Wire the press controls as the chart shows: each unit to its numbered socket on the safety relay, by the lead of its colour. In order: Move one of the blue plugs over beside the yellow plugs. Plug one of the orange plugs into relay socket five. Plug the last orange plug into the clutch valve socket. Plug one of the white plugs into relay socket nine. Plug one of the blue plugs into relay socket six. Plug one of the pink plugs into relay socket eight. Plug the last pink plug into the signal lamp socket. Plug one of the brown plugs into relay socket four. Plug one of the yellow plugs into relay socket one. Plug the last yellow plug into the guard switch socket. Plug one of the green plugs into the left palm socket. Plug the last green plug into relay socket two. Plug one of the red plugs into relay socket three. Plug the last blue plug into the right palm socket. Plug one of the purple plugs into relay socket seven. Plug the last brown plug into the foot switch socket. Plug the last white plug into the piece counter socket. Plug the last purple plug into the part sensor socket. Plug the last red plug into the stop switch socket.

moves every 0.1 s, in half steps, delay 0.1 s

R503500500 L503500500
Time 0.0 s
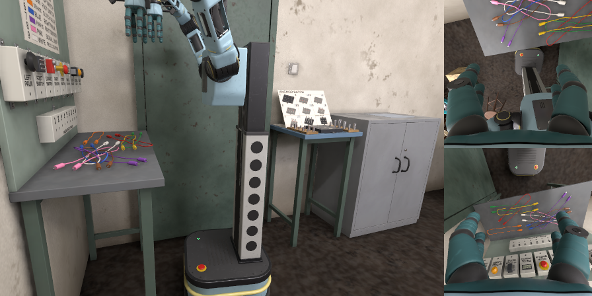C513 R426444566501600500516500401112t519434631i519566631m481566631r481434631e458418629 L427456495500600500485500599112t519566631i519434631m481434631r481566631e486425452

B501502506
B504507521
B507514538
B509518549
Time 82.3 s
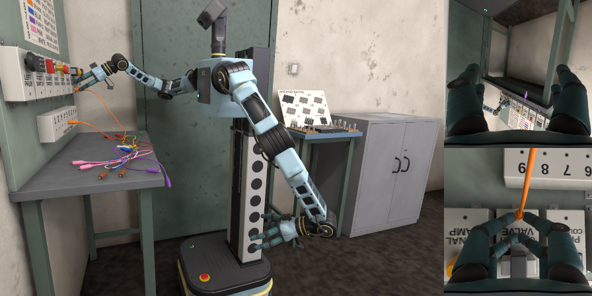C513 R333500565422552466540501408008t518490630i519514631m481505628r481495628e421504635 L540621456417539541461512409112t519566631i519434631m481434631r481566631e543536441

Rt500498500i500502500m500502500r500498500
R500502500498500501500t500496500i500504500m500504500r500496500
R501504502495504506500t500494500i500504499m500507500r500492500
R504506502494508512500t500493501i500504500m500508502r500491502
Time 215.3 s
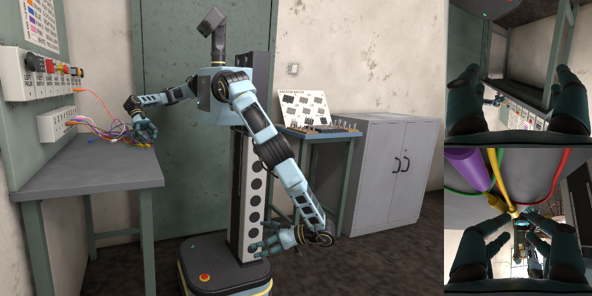C513 R420558539549567444574502567022t517483630i519521631m481521631r481479631e425515638 L540628456417539541461512409112t519566631i519434631m481434631r481566631e543544440

R496524498t502492503
Rt502490503
Rt503489504
Rt503488504
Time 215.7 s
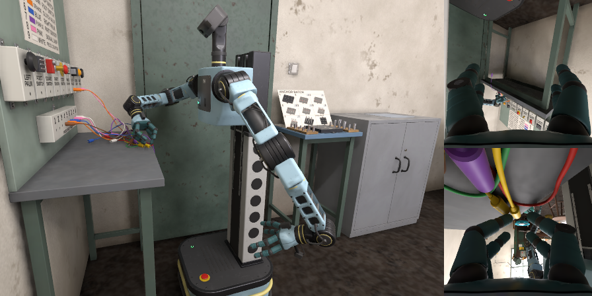C513 R420558538548568444574503567020t516485629i519521631m481521631r481479631e425515638 L540628456417539541461512409112t519566631i519434631m481434631r481566631e543544440

Rt504487504
Rt504485505
Rt505484505
Rt505483505
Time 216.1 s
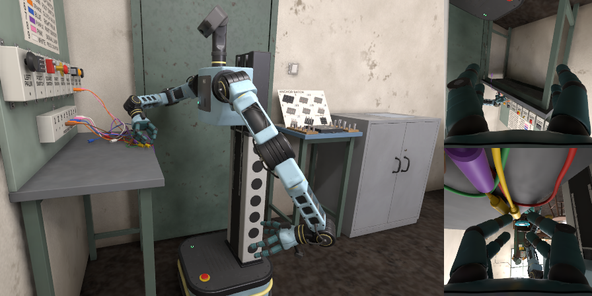C513 R420558538548568444574503567021t516485629i519521631m481521631r481479631e425515638 L540628456417539541461512409112t519566631i519434631m481434631r481566631e543544440

Rt506483504
Rt506482504
Rt506481504
R495518496t507481504
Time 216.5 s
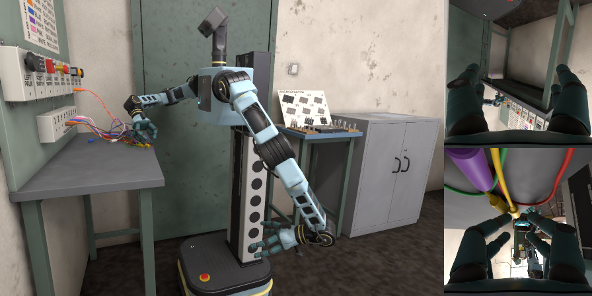C513 R420558538548568444574503567022t517483630i519521631m481521631r481479631e425515638 L540628456417539541461512409112t519566631i519434631m481434631r481566631e543544440

R495510496t507480504
R494508495t507480503
R491510494
R491510494t505494500e489500488
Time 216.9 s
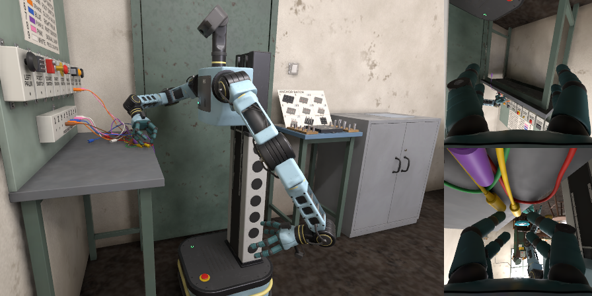C513 R420558538548568444574503567036t520469633i519521631m481521631r481479631e425515637 L540629456417539541461512409112t519566631i519434631m481434631r481566631e543544440

R492508496502500496500t503503500
R494504495t497512499
R494506495t496515498
R497510495t496515497
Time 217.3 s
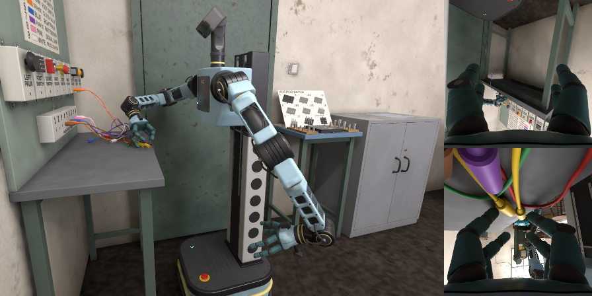C513 R418559536549567445574501567040t524466633i519521631m481521631r481479631e423516636 L540628456417539541461512409112t519566631i519434631m481434631r481566631e543543440

R499510498t496509498
R501508502t498503499
R505506504t499502500i500499500
R505506504t499502500
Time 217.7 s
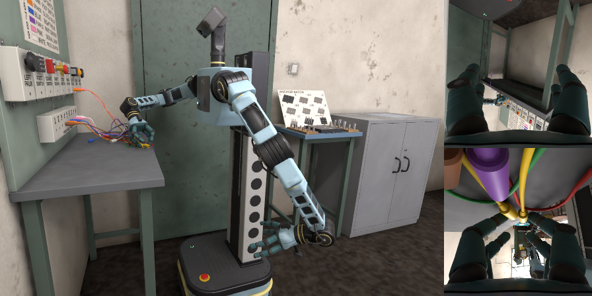C513 R417560536549567445574501567027t519479631i519522631m481521631r481479631e423516635 L540628456417539541461513409112t519566631i519434631m481434631r481566631e543543440

hold
hold
hold
hold
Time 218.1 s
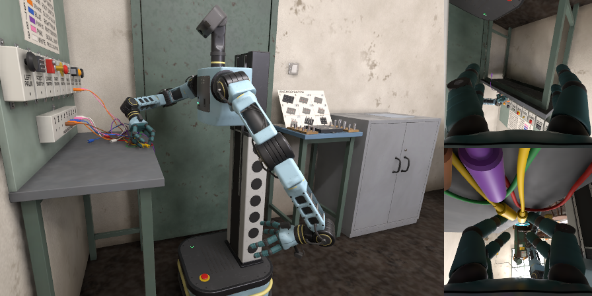C513 R418560536549567445574500567026t518478631i519520631m481521631r481479631e423516635 L540628456417539541461513409112t519566631i519434631m481434631r481566631e543544440

Rt501503499
R501504502i500501501m500497500r500503500
R498504504t501509497i500489497m500488496r500512496
R495502506t500519492i500474489m500474488r500526488
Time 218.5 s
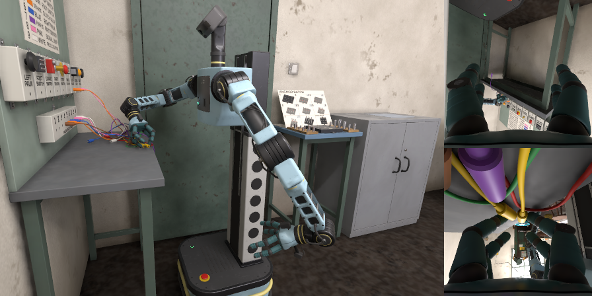C513 R418560536549567445574500567026t518478631i519520631m481520631r481480631e423516635 L540628456417539541461513409112t519566631i519434631m481434631r481566631e543544440

Rt500527487i500462478m500464478r500536478
Rt500524489i500463479m500473484r500527484
Rt501522491i500465481m500482490r500518490
R498502504t501520492i500467483m500484491r500516491
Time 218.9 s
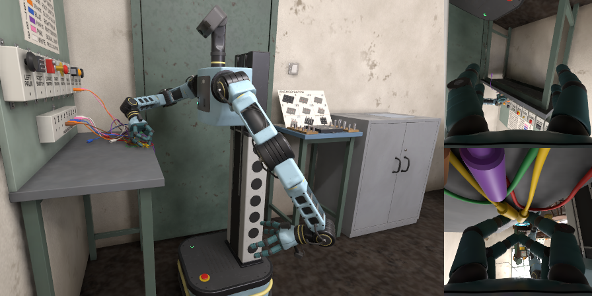C513 R417560536550567445574500567021t518482629i519519631m481505625r481495625e423516635 L540628456417539541461513409112t519566631i519434631m481434631r481566631e543544440

Rt500518493i500469484m500485492r500515492
Rt500517494i500471486m500487493r500513493
Rt500516494i500472487m500488494r500512494
Rt500515495i500473488m500490495r500511495
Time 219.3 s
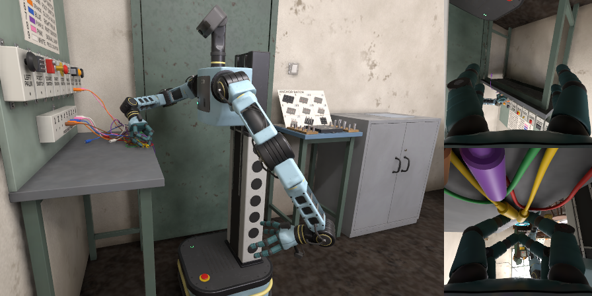C513 R417560537550567445574500567021t518482630i519519631m481506626r481495626e423516635 L540628456417539541461513409112t519566631i519434631m481434631r481566631e543544440

Rt500514496i500475489m500492496r500508496
Rt500513496m500493496r500507496
R498502501t500512496i500477491m500495497r500505497
R496498488500510500500t500511497i500479492m500497498r500503498
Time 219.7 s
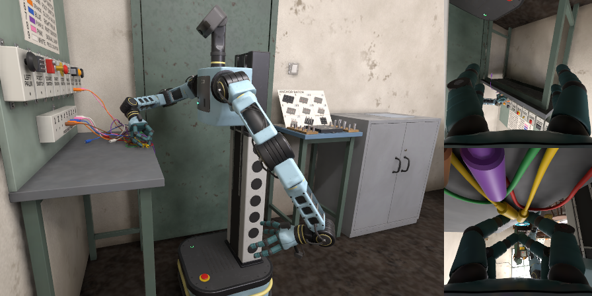C513 R417560537549567445574500567022t518482630i519520631m481506626r481495626e423516635 L540628456417539541461513409112t519566631i519434631m481434631r481566631e543544440

R493494469500524500500i500480492m500498498r500502498
R491494450500532500500t500510497i500481493m500498499r500501499
R495498440498534501500t501499501i500500501m500513505r500486505
R494498436498532501500i500509504
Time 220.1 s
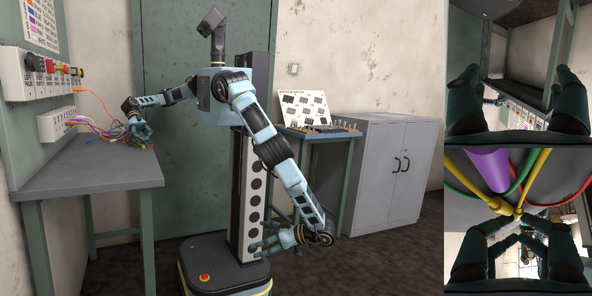C513 R416560532543568440581500559007t518487629i519510628m481507626r481494626e423517634 L540628456417539541461512409112t519566631i519434631m481434631r481566631e543544440

R495498440498530501500t501495502i500510504
R496498459i500506502m500505502r500495502
Rt500499500i500501500
Rt500501500
